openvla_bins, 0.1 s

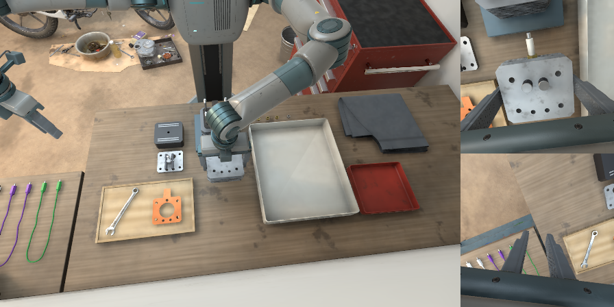R -526 -66 673, -2 44 90, 91 38 -16, 33. L -19 37 768, -2 44 90, 99 -9 6, 120. Base. Camera 813, 2 -44 -90

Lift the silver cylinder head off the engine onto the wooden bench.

128 128 128 128 128 128 66 128 135 140 128 128 128 204 128 128 128
